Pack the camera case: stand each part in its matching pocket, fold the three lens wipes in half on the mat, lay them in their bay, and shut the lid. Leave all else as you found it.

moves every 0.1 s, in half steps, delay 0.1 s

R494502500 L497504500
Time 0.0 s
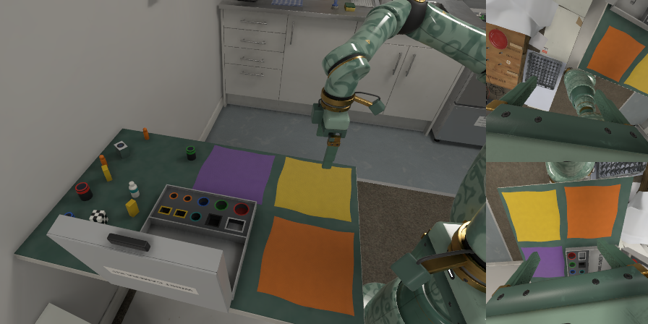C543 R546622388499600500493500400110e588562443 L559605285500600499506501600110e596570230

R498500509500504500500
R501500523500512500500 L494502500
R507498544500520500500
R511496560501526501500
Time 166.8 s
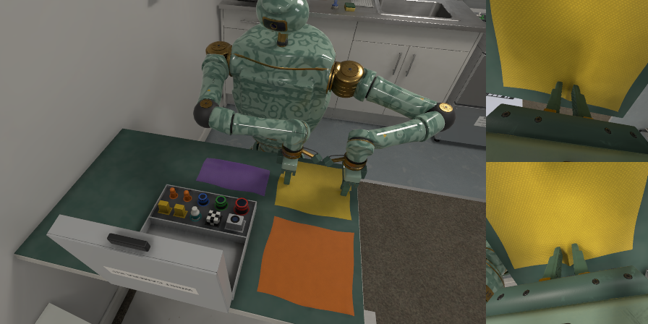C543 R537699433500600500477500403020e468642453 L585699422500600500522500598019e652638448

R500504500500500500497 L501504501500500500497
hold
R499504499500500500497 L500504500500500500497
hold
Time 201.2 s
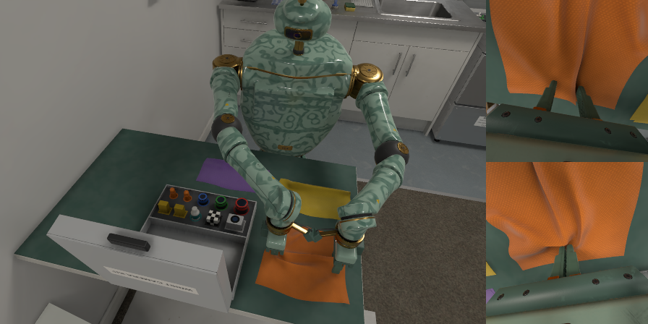C543 R521698362500600500478500402002e485636424 L563699354500600500522500598039e606648412

L500504500500500500497
L500506500
L500506500500500500497
L501504501
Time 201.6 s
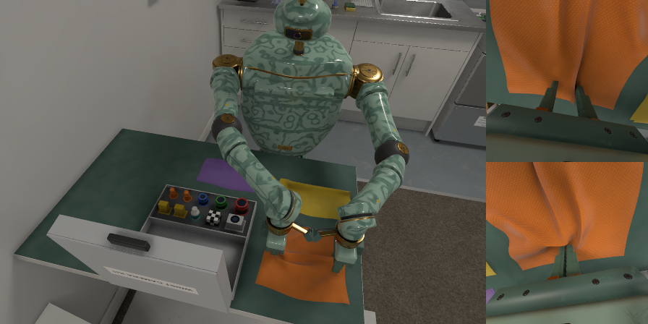C543 R521698362500600500478500402002e485636424 L563699354500600500522500598032e606648412

L501504501500500500497
hold
L500506500500500500497
hold
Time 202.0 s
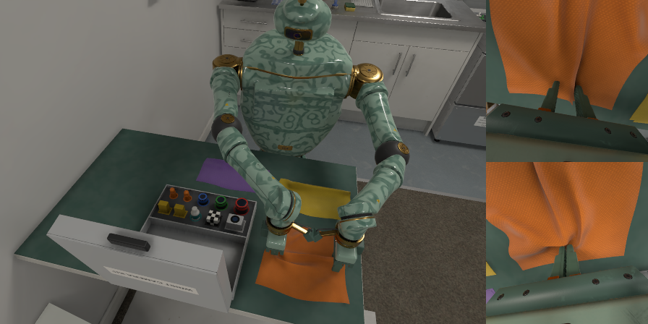C543 R521698362500600500478500402002e485636424 L563699354500600500522500598030e606648412

L500504500500500500497
hold
L500506500500500500497
hold
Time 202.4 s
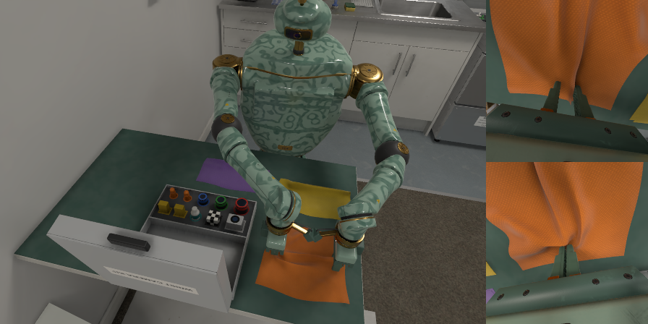C543 R521698362500600500478500402002e485636424 L563699354500600500522500598025e606648412

L501504501500500500497
hold
L500504500500500500497
L500506500
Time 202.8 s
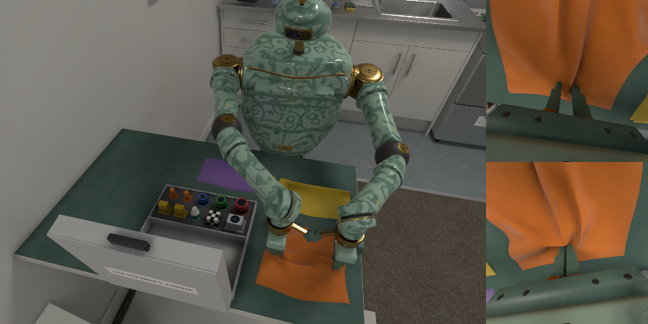C543 R521698362500600500478500402002e485636424 L563699354500600500522500598021e606648412

L500506500500502500497
L500504500
L501504499500500500497
hold
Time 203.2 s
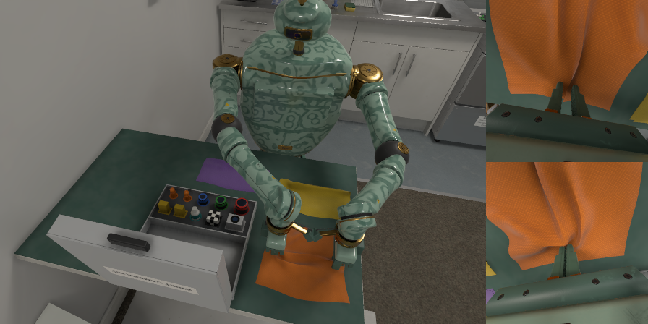C543 R521698362500600500478500402002e485636424 L563699354500600500522500597017e606648412

L500506500500500500497
hold
L500504500500500500497
hold
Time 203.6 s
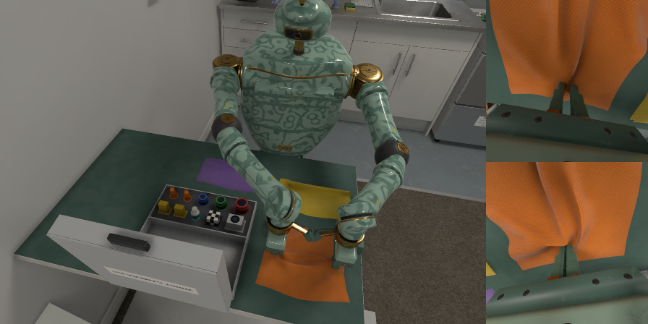C543 R521698362500600500478500402002e485636424 L563699354500600500522500598013e606648412

L501506499500500500497
hold
L501504499500500500497
hold
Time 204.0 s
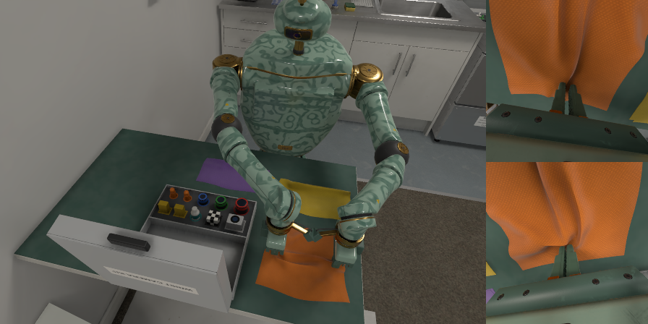C543 R521698362500600500478500402002e485636424 L563699354500600500522500598008e606648412

hold
hold
L501506499
hold
hold
L501504499
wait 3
L501506499
hold
hold
R500494500 L503494497499500499497
R500482500 L504482496
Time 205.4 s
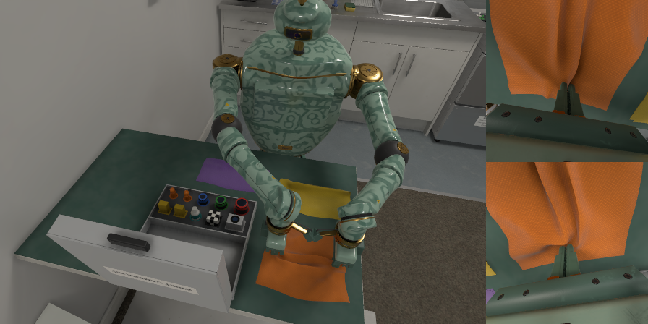C543 R521698362500600500478500402002e485636424 L563699354500600500522500598002e606648412

R499462499499500501500 L505464494
R499450499496500502500 L507450493497500500500
R500446497493500502500 L506446490494500500500
R498448493490500502500 L505448488492500501500
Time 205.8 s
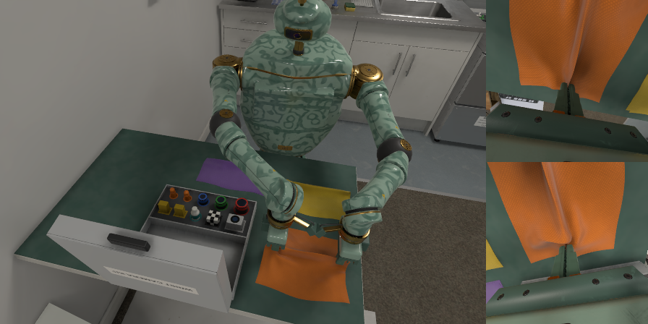C543 R521690361499600498478498402002e484632424 L564691352500600498522502598002e607645411

R497448492490500502500 L505450488490500502500
R498448490490500502500 L505448488489500504500
R498448490489500504500 L503448487489500504500
R496448489489500504500 L502448486487500502500
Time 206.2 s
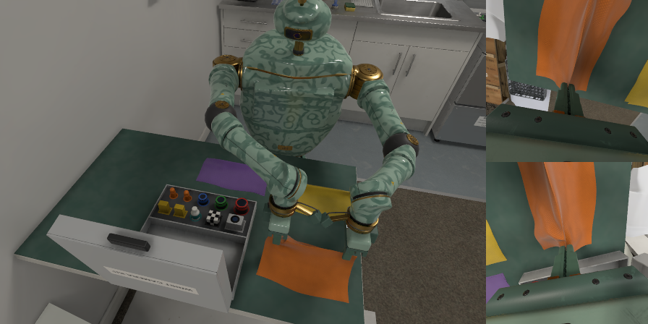C543 R521679359498600491478490403002e481625424 L565680349498600491522510597002e609640411

R496450489487500502500 L499448486487500502500
R498450487487500502500 L499448486487500502500
R498460490490500502500 L499458489490500502500
R498470493 L500472494493500502500
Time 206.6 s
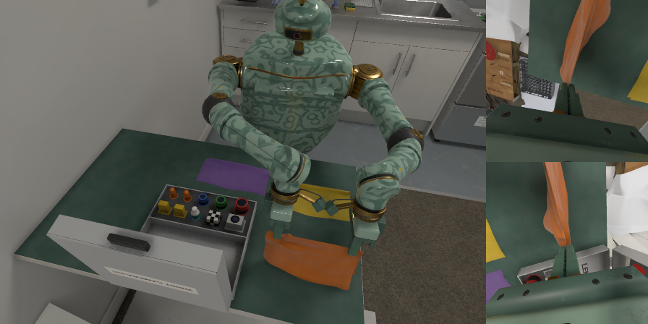C543 R520668356496598482479481404002e480619425 L565669346497598482522519596002e611635411

R498484496497500500500 L500484497
hold
hold
hold
